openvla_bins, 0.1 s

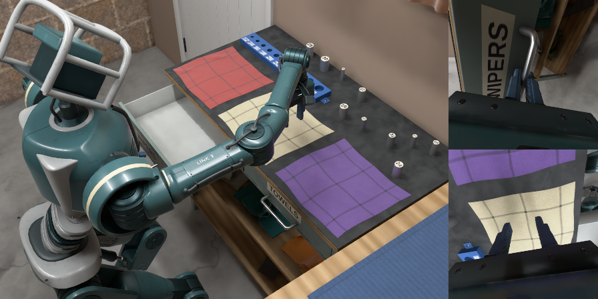R 199 -89 1483, 6 70 71, -83 42 -35, 44. L -276 25 1691, 75 -1 66, -37 82 44, 10. Base. Camera 1884, -6 -70 -71

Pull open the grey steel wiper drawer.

128 128 128 128 128 128 102 126 129 127 128 128 128 0 128 128 128
